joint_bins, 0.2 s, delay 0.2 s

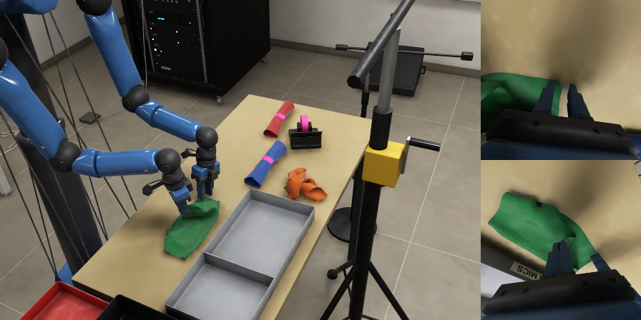R joints -21 14 81 7 -93 -34, 497 -26 78, 0 14 -99, -82 57 8, 2. L joints -7 10 77 10 -88 -8, 478 129 16, -5 -17 -98, 24 95 -18, 29. Torso joints 842. Base. Camera 1269 -955 1165, -40 69 -60, 88 47 -6

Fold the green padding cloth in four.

128 128 128 128 128 128 0 127 127 130 128 130 129 51 128 128 128 128
